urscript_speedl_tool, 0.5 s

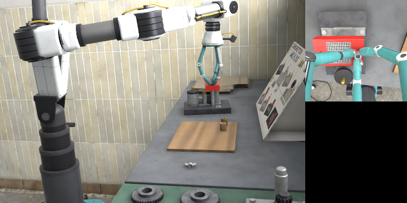R 218 337 1485, -4 100 -2, -58 -4 -81, 9, tips 0 -8 199, 11 7 199, -9 8 199. Base. Camera 468, -2 26 96, 100 7 0

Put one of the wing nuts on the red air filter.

speedl(in_tool([0.007, 0.001, 0.001, 0.03, -0.09, 1.89]), a=5)
rq_move(255)
set_thumb([0.000, 0.000, 0.000])
set_index([-0.001, 0.002, 0.000])
set_middle([0.000, 0.000, 0.000])
set_base([0.000, 0.000, 0.000])
